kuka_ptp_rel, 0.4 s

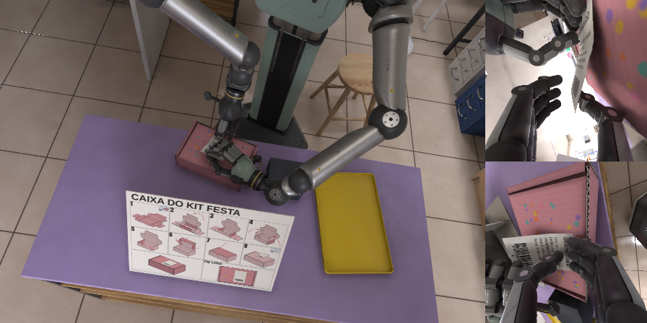R joints 99 11 -121 119 -67 -33 15, 477 -43 913, 46 2 -89, -89 -2 -46, 6, tips 0 -13 145, 23 10 146, 0 10 146, -23 11 146. L joints 62 30 -96 66 -7 59 27, 565 -34 951, -16 -98 -8, 44 0 -90, 18, tips 0 20 145, 23 -15 147, 0 -16 147, -23 -14 147. Torso joints 785. Base. Camera 1018 170 1899, -44 -10 -89, -42 90 10

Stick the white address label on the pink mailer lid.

R: PTP_REL {A1 -0.04, A2 -0.12, A3 -0.02, A4 0.03, A5 -0.08, A6 -0.07, A7 0.17}
R: GRIP(13.6)
R: SET_middle({middle_x 0.0, middle_y 1.2, middle_z -0.1})
L: PTP_REL {A1 0.65, A2 9.32, A3 2.39, A4 9.94, A5 -1.74, A6 -7.23, A7 5.66}
L: GRIP(32.8)
L: SET_thumb({thumb_x 0.0, thumb_y 8.5, thumb_z 0.2})
L: SET_index({index_x 0.0, index_y -7.8, index_z -0.3})
L: SET_middle({middle_x 0.0, middle_y -7.3, middle_z 0.0})
L: SET_ring({ring_x 0.0, ring_y -7.9, ring_z 0.1})
